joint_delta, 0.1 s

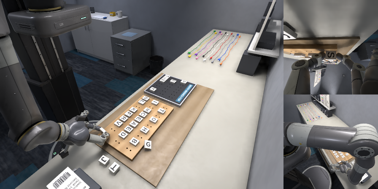R joints 51 79 -3 97 37 62 76, 388 -170 828, 21 71 -67, -96 29 0, 31, tips 0 -28 176, 30 124 157, 0 26 178, -30 124 157. Torso joints 977. Camera 755 -492 1373, -36 71 -60, 90 44 -2

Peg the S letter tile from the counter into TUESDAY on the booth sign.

R500498500502500500500483t500506498i500493506m500489497r500493506
